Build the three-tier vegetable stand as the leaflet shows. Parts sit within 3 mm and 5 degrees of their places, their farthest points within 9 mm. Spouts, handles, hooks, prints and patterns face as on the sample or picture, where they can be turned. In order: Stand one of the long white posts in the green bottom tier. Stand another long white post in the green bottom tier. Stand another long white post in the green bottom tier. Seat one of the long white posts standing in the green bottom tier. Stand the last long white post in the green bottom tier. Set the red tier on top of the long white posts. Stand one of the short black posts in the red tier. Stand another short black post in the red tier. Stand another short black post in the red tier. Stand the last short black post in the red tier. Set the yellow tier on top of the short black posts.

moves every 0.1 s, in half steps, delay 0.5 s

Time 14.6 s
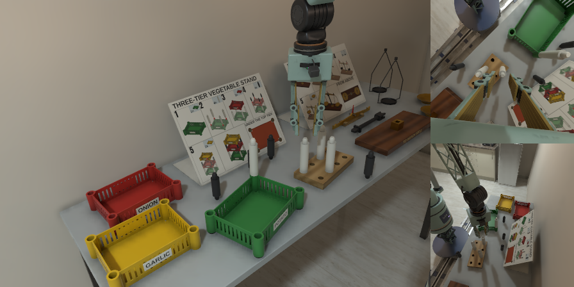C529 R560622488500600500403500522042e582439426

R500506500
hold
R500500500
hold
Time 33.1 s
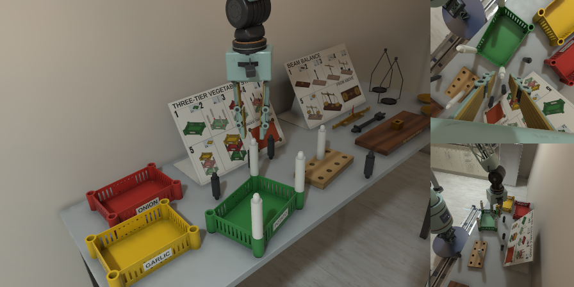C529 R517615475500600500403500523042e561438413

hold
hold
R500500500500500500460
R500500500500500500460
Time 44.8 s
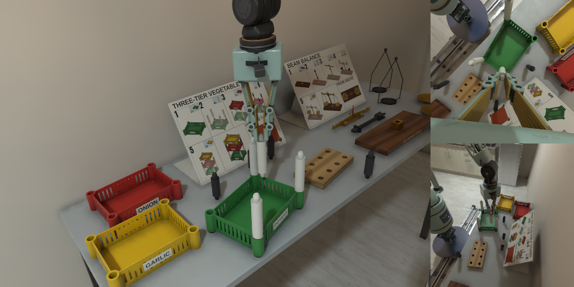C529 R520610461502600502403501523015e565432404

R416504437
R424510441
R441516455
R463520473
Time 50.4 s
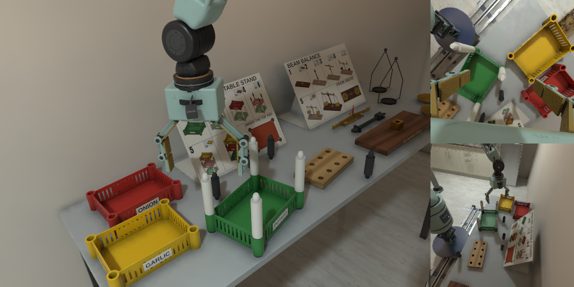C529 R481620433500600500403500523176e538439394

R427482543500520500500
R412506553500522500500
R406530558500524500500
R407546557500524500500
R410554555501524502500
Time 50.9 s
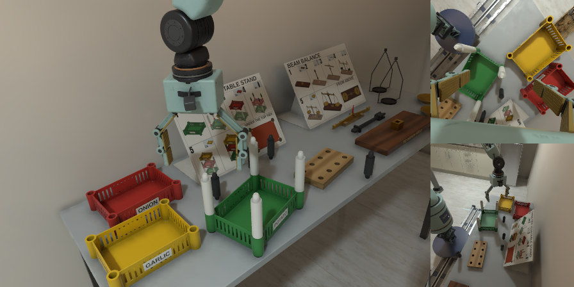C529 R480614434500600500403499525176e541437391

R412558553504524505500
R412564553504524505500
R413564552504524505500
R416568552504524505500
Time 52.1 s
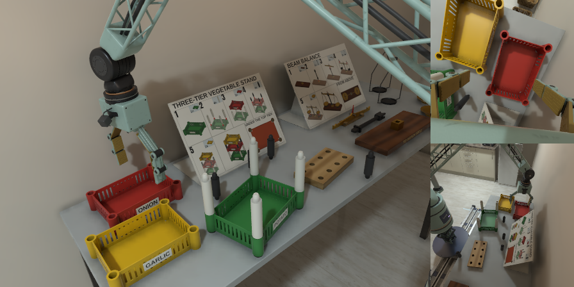C529 R429638465502600499428503569176e503478415

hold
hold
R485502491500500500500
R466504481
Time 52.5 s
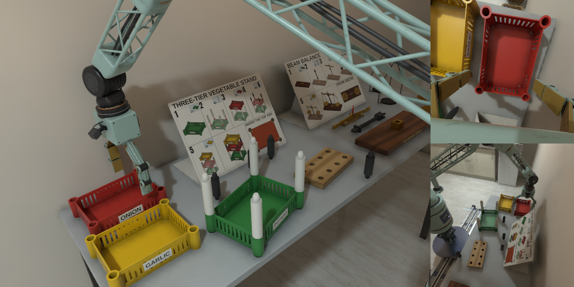C529 R420649471502600499436502577176e496491420

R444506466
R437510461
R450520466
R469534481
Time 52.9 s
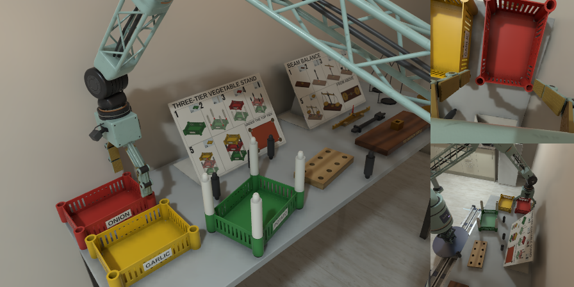C529 R420650471500600500436500577176e496490419

R488548492
R496550498
R500546500
R501538502
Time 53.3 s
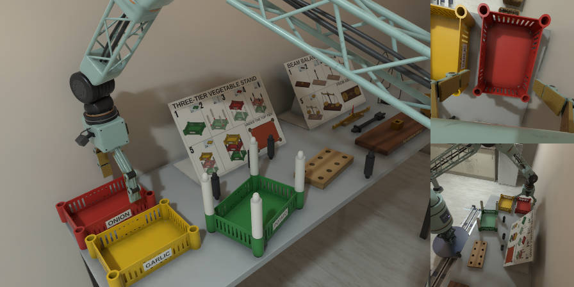C529 R410651465500600500436500577176e491495416

R500522500
hold
R500500500
hold
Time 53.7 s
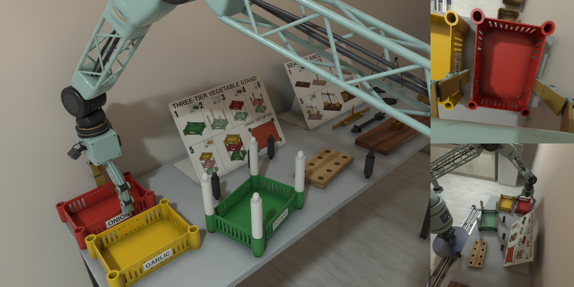C529 R406659462501600500436500577176e486501415

R500500500500502500460
R500500500500502500460
R500500500500500500460
R500500500500500500460
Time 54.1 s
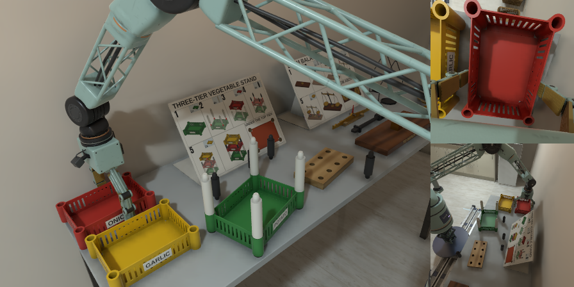C529 R406665462500600500436500577176e485504416

R502500499500500500490
R500500500500500500490
R500498500500500500490
R503478500500498500500
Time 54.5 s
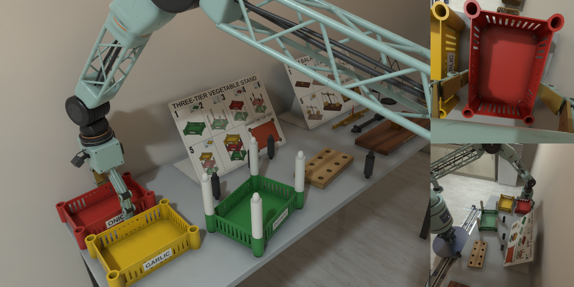C529 R406664462500600500437500577166e485504416

R507450499
R522420495500498500500
R538408493499496498500
R555408489499496498500
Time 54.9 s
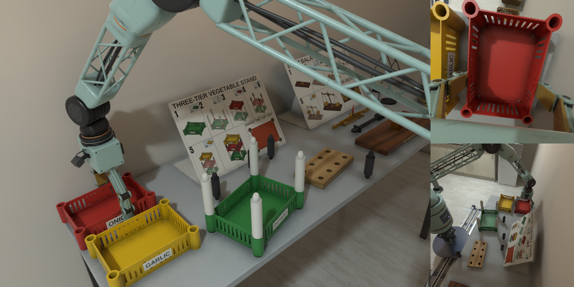C529 R406664462500600500436500577158e485504416

R570412487499496498500
R578422486497496497500
R583426485497496497500
R587432484496496495500
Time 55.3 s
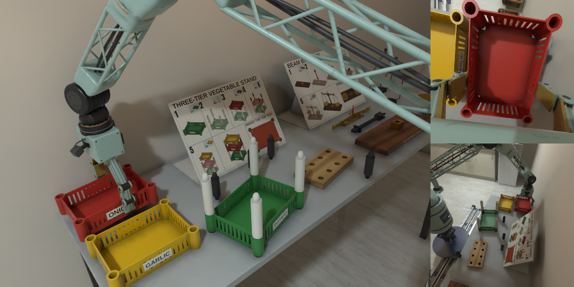C529 R409653462499600501435499576158e488497414

R591436483496496495500
R591442483496496495500
R594446483497496497500
R599450482499496496500
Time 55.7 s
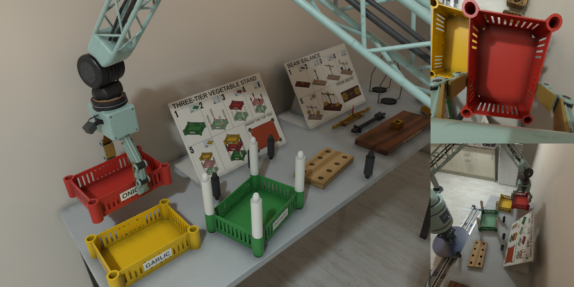C529 R424636459498600502433497574158e501477410

R600454481499496496500
R600458481498496494500
R603462481496496495500
R603468481496496495500
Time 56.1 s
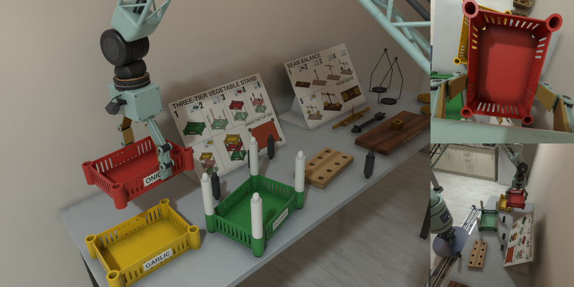C529 R442623455498600501430498572158e515461406

R607474480497496497500
R609482479499496496500
R607486480499496496500
R609492482498496494500
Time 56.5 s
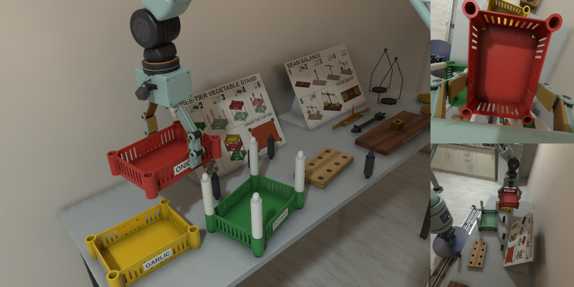C529 R463614451498600502428498569158e530447401

R609496482498496494500
R603504481497496497500
R593510481499496496500
R570518487499496496500
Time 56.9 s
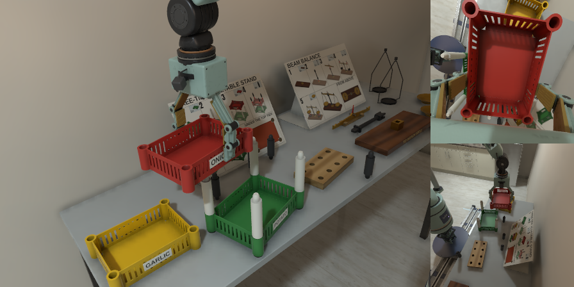C529 R485609447498600501426497567158e545437397

R541522493
R516516497
hold
R500500500
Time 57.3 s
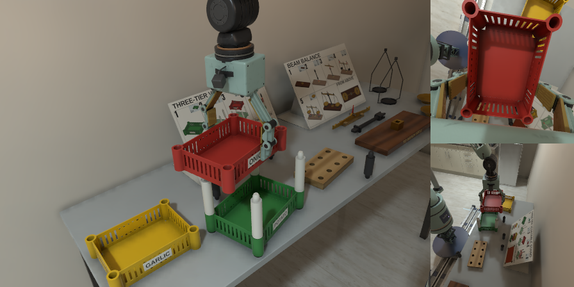C529 R507609443498600501424498565158e558430394

hold
R501500502
R509498511
R518498522
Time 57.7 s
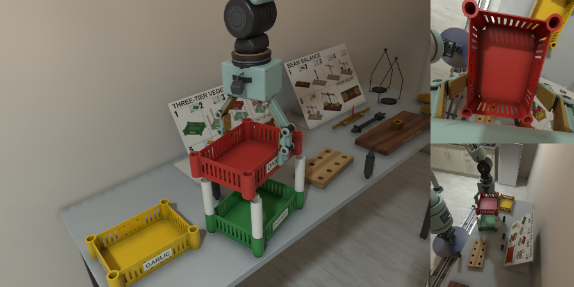C529 R514613442500600500423500564158e561430394

R521498526
R519498523
R510498512
hold
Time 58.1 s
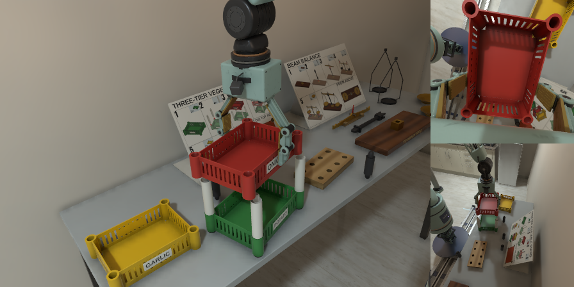C529 R514613442500600500423500564158e560430395

R500500500
hold
hold
R502504499
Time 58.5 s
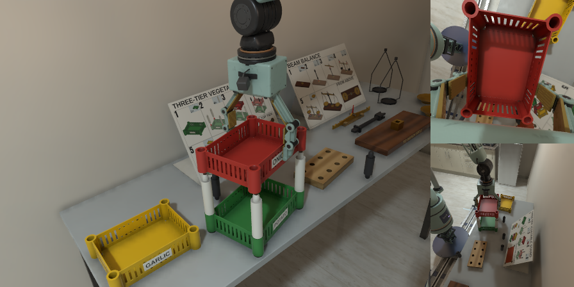C529 R518613447499600500423500564158e563430397

R502510499
R502516499
R500516500
R500518500
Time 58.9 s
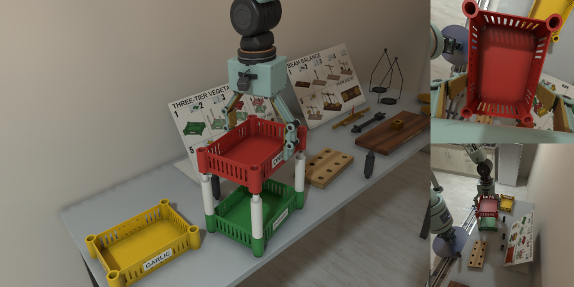C529 R518613447500600500423500564158e562430397

R500518500
R500520497497498500500
R502524499
R502528499
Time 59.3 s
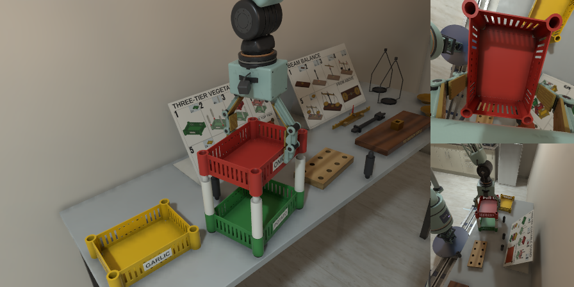C529 R519615447500600500423500564158e561431398

R501528502
R500514500
hold
R500504500
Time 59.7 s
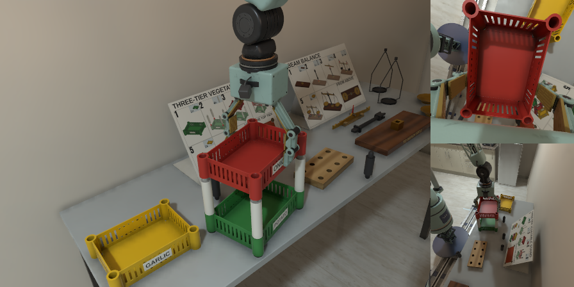C529 R518617447499600502423498563159e560432399

R502500499
R500498500
hold
hold
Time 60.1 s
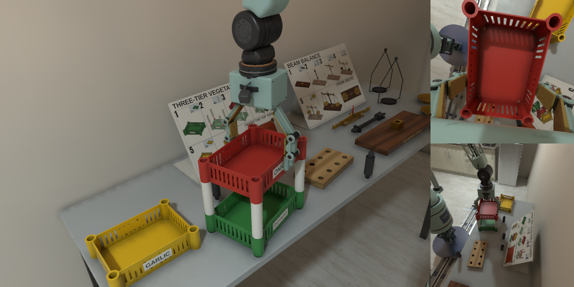C529 R519621447500600500423500564158e558434403

R500500500500500500518
hold
hold
hold
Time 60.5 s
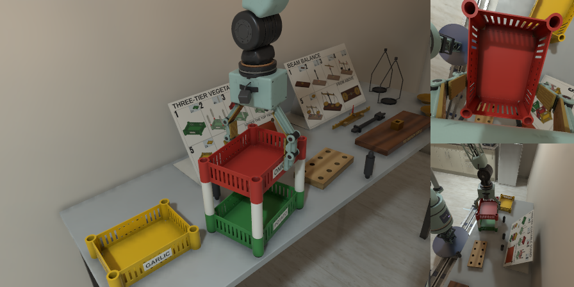C529 R519621447500600500423500563158e558434402

hold
hold
R500490500
R500474500
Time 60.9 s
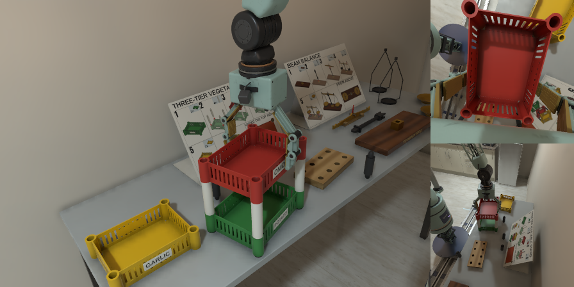C529 R519621447500600500423500563175e558434402

R502454499
R500438500
R500436500
R500448500
R500470500
hold
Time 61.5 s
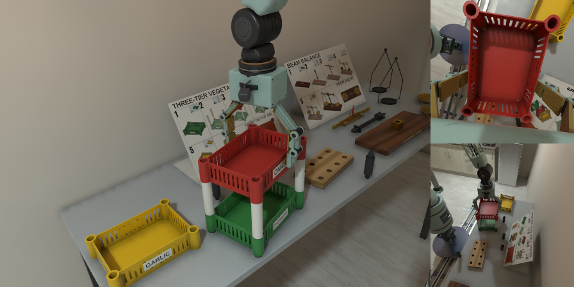C529 R519618447500600500423500563176e560433401

hold
hold
R500484516500500500460
R501468536500500500460
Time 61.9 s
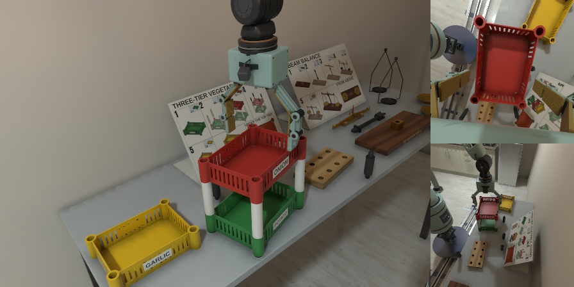C529 R519606447500600501423499563176e567427393

R501466568500500500460
R501480594500500500460
R501492612500500500460
R502502614502500499460
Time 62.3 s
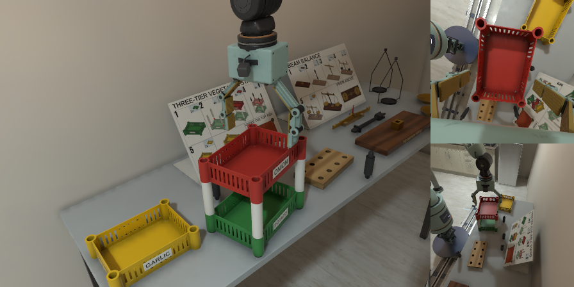C529 R519605447500600500423500563176e567427392

R499516614503500500460
R498534609503500500460
R498554599504502499460
R496570588504502499460
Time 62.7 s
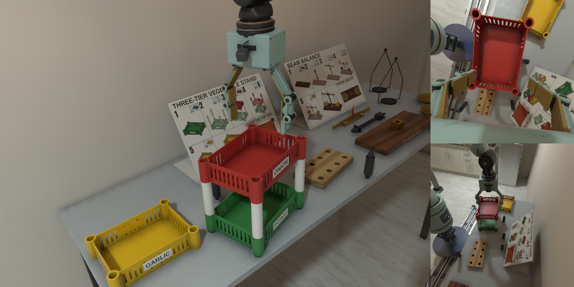C529 R519599459500600500422500563145e569428396

R495586576506500501468
R495596563
R496598549
R496594539
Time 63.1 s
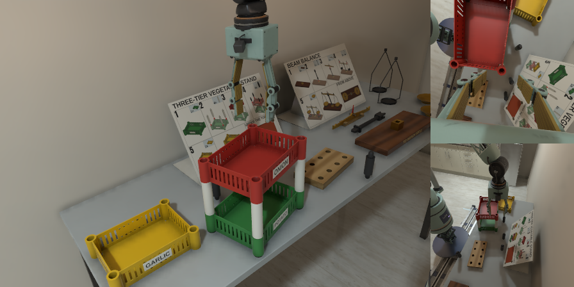C529 R519601482499600498422501563088e566435412

R497576525
R499552511
R500526503
hold
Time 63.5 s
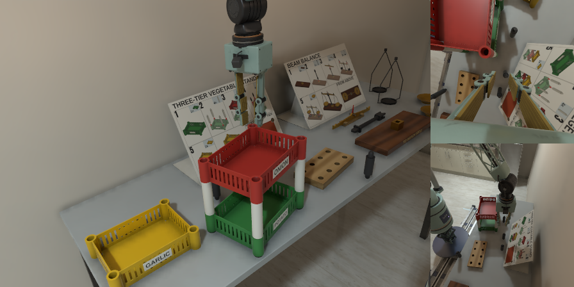C529 R518618498500600498423501563042e560448429

hold
hold
R502512499
R503526497
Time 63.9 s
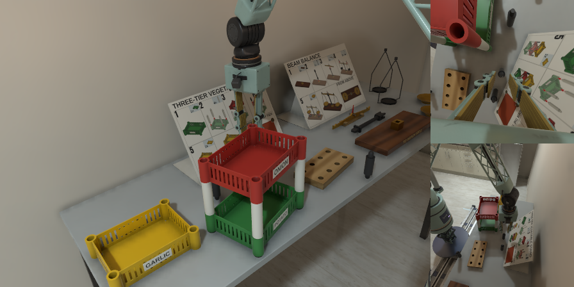C529 R517633504500600499423501564042e555458440

R504534499
R504532499
R502524499
R500516500
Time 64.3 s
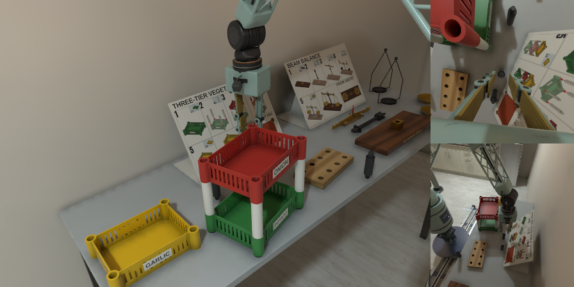C529 R517634504500600500423499563042e555458440

hold
R500502500
hold
hold
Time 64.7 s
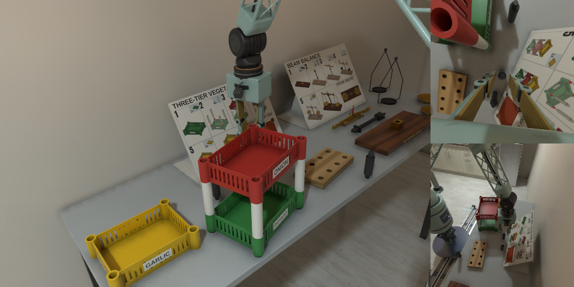C529 R518640504500600500423500563042e554461443

R500500500500500500460
R500500500500500500460
R500500500500500500460
R500500500500500500465
hold
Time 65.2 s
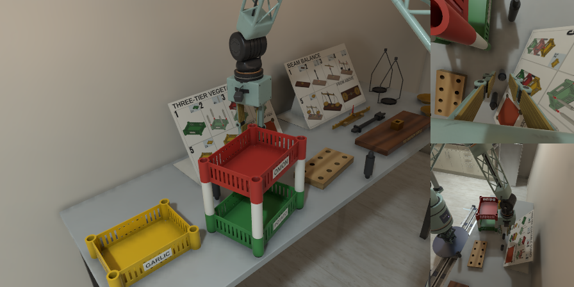C529 R518642504500600500423499563042e553462444

hold
R500486500
R502462499
R500432497
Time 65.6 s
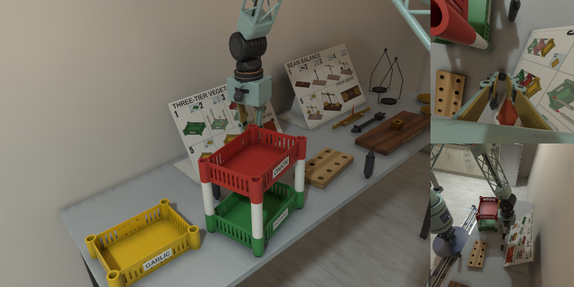C529 R518642504500600500423499563016e553462444

R501406494
R500392490
R500388484
R498390481
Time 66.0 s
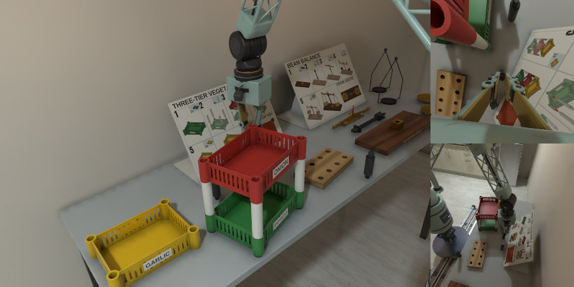C529 R518641504500600500423499563014e553461443

R498390476
R498390468
R498394463
R498400453
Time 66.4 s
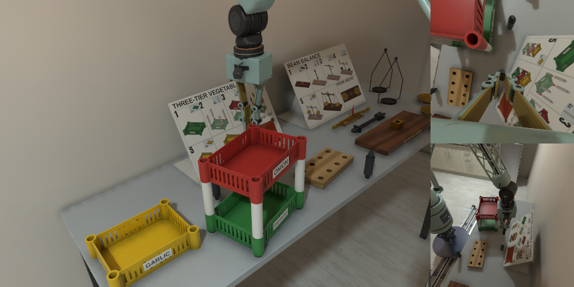C529 R518621502499600501423498563014e558451433

R498408440496500498500
R496424428
R496446421
R496476434
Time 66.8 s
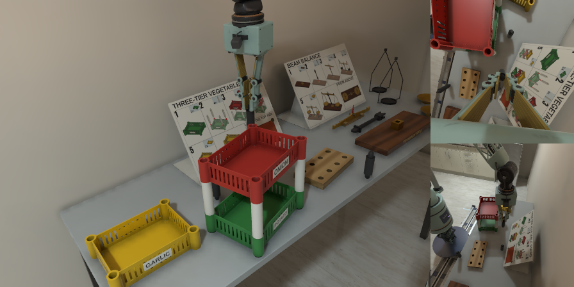C529 R518598497499600502423498563014e565440419

R498506456
R499520480
hold
hold
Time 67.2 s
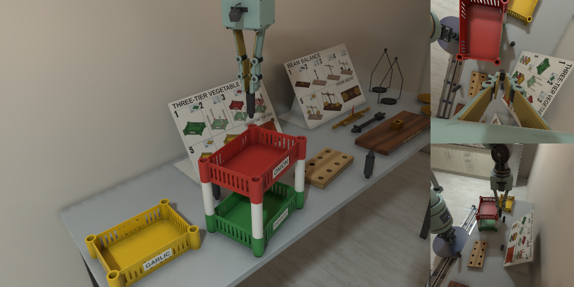C529 R517580484499600502423498563014e571430403

hold
hold
R499510498
R499520498
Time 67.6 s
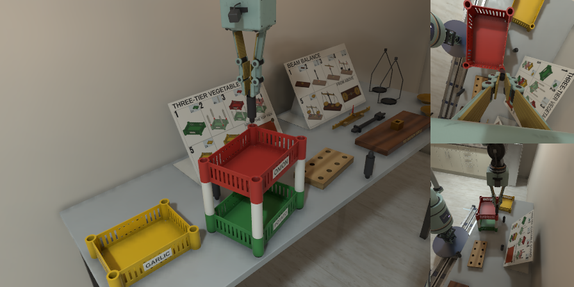C529 R517581476500600500423500563014e573427397

R498524501
R500522500
R500518500
R500516500
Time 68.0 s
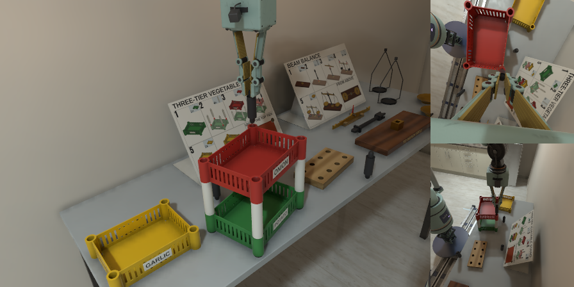C529 R517581476500600500423500563014e573427397

R500518500
R500522500
hold
hold
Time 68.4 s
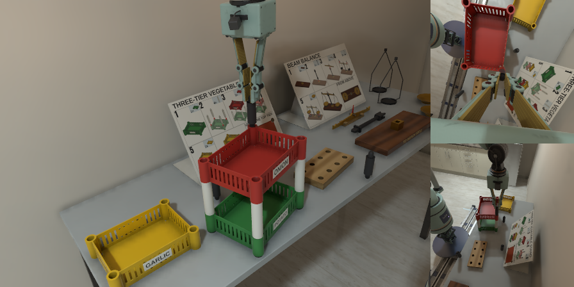C529 R517586476500600500423500563014e571428400

hold
R500518500
R500526500
R500530500
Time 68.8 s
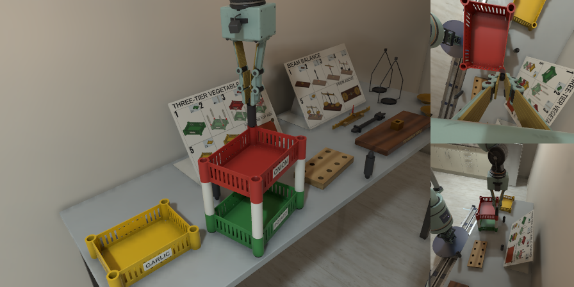C529 R517587476500600500423500563014e570429400

R500530500
R500526500
R499516498
R499506498
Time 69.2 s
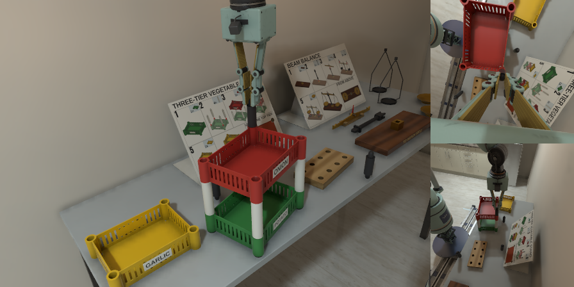C529 R517588476500600500423500563015e570429401

R499498498
R500496500
hold
R500496500
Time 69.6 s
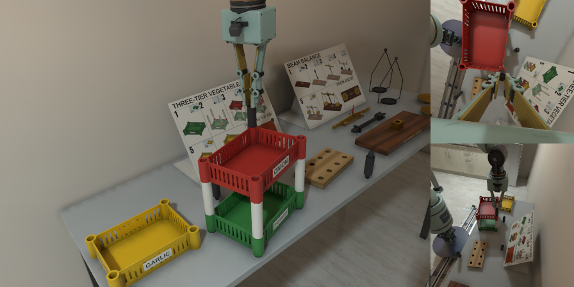C529 R517589476500600500423500564014e570429401

hold
R500496500500500500527
hold
hold
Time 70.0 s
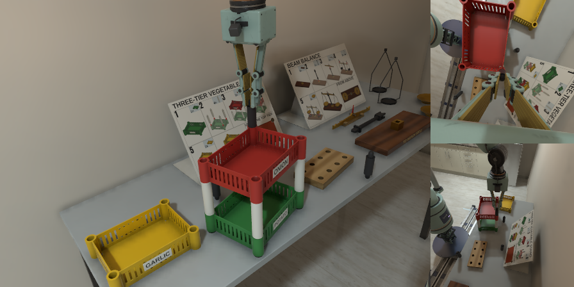C529 R517589476500600500423500563014e570429401

hold
hold
hold
R500498500
R500478500
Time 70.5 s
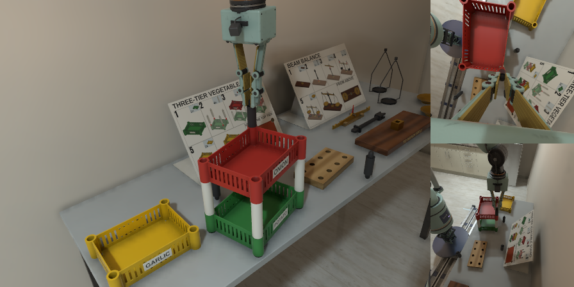C529 R517589476500600500423500563017e570429401

R503456503
R508452517
R515472534
R524514555
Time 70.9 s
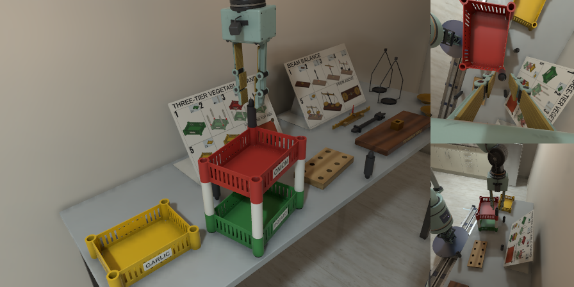C529 R517588476500600500423500563042e570429401

R531548570
R533572579
R532580574
R534582570
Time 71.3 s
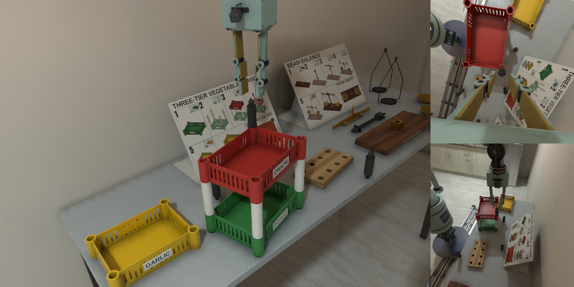C529 R518580478499600500423499563042e573427398

R532584572
R531586570
R530586569
R530588569
